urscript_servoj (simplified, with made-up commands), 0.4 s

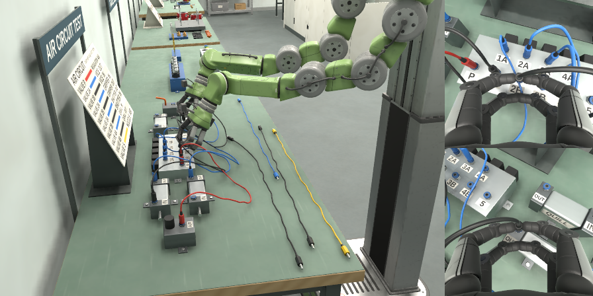R joints 17 13 48 35 53 -88 61, 689 -265 66, 47 32 -82, 57 -82 0, 7, tips 18 -11 130, 18 12 130, -18 5 131, -18 -5 131. L joints -27 26 39 25 -4 -76 159, 708 -17 63, 56 15 -81, 26 -97 0, 7, tips 19 12 130, 18 -11 131, -18 -5 131, -18 5 131. Torso joints 757. Base. Camera 727 1345 709, -10 -89 -44, -99 13 -4
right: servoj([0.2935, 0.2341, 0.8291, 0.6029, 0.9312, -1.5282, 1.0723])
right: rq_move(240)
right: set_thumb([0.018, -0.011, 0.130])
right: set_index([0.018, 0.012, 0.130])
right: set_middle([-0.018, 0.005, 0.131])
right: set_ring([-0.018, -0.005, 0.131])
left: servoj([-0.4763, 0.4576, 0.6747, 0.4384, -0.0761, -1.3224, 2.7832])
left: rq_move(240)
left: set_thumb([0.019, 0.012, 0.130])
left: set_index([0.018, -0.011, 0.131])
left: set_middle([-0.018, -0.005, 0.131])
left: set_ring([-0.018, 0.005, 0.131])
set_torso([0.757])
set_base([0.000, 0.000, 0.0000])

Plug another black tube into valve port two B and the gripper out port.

right: servoj([0.2933, 0.2288, 0.8311, 0.6045, 0.9295, -1.5312, 1.0731])
right: rq_move(255)
right: set_thumb([0.018, 0.006, 0.117])
right: set_index([0.018, -0.015, 0.109])
right: set_middle([-0.018, -0.023, 0.106])
right: set_ring([-0.018, 0.023, 0.107])
left: servoj([-0.4757, 0.4399, 0.7127, 0.4477, -0.0532, -1.3612, 2.7808])
left: rq_move(255)
left: set_thumb([0.019, -0.001, 0.123])
left: set_index([0.018, 0.008, 0.118])
left: set_middle([-0.018, 0.015, 0.117])
left: set_ring([-0.018, -0.015, 0.117])
set_base([0.000, 0.000, -0.0003])
